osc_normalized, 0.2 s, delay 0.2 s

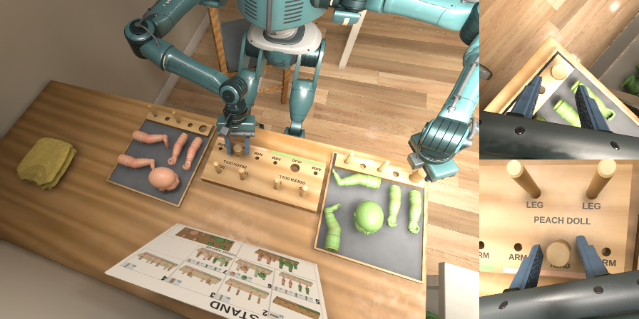R 494 -4 51, 37 10 -92, 25 -97 0, 48. L 439 506 116, -18 32 -93, 87 49 0, 48. Base. Camera 832 176 755, -39 -21 -90, -32 95 -8

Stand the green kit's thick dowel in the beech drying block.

[-0.046, -0.014, 0.117, 0.000, 0.000, 0.000, 0.13, -0.028, 0.044, -0.133, 0.000, 0.000, 0.000, 0.13, 0.000, 0.000, 0.000]
